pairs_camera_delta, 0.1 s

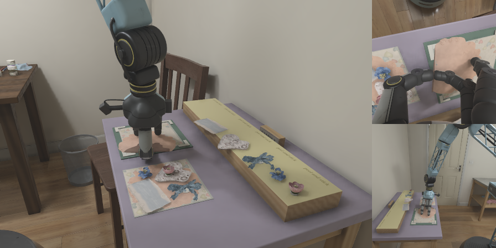R -103 71 712, -3 82 56, -11 -56 82, 0, tips 0 -11 157, 30 95 176, 0 7 158, -30 95 176. Base. Camera 373, 1 -91 -42

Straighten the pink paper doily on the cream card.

position x=+1 y=+2 z=-6 rotation rx=-0.2 ry=+0.1 rz=-0.1 thumb thumb_x=+0 thumb_y=+10 thumb_z=-7 index index_x=+0 index_y=+0 index_z=+0 middle middle_x=+0 middle_y=-20 middle_z=-13 ring ring_x=+0 ring_y=+1 ring_z=+0 | base forward=+0 left=+0 turn_left=+0.0
